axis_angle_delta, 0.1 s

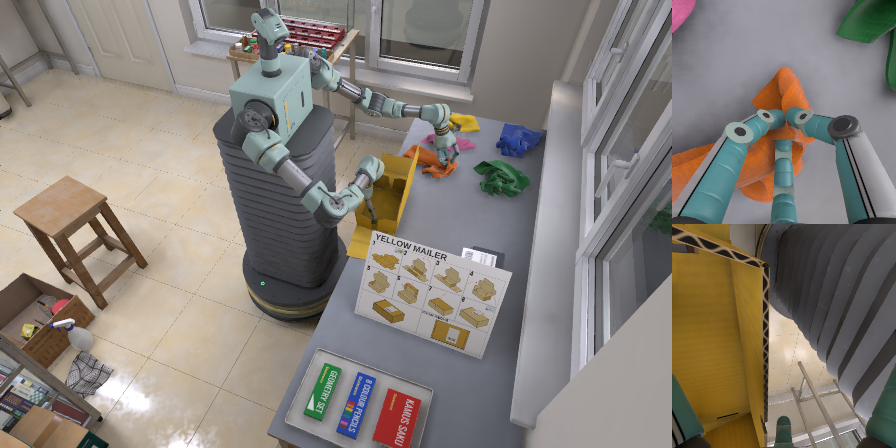R 330 -16 778, -29 6 -95, -87 39 29, 142, tips 0 -109 127, 96 55 129, -96 55 129. L 629 369 792, 34 2 -94, 94 -4 34, 4, tips 0 11 146, 4 -5 149, -11 -7 145. Base. Camera 752 -1171 2036, -27 61 -75, 93 37 -3

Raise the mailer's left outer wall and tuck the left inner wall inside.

right position: -0.8 -0.5 -1.2; rotation: 0.11 0.93 -0.35 6.5; thumb: 0.0 0.4 0.3; index: -0.1 -0.1 0.0; middle: 0.0 0.0 0.0
left position: 0.1 0.0 0.1; rotation: 0.72 -0.63 0.30 0.1; gripper: 3.5; thumb: 0.0 -2.8 -1.9; index: -3.6 2.4 -3.8; middle: 3.0 1.8 -2.5
base: 0.0 0.0 0.0
